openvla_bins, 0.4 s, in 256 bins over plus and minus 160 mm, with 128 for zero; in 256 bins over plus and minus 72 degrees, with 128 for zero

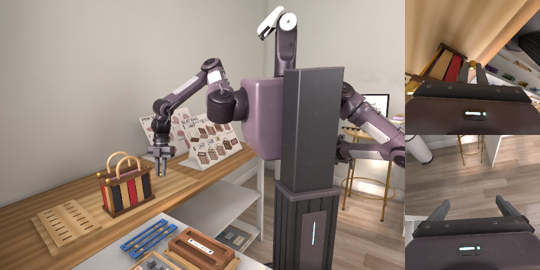R 741 158 1291, 52 54 66, 71 15 -69, 110. L -181 167 1032, -1 100 4, 96 2 -26, 17. Base. Camera 542, -6 -96 -27

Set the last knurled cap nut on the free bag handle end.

128 128 128 128 128 128 255 116 76 101 127 106 122 0 128 128 128
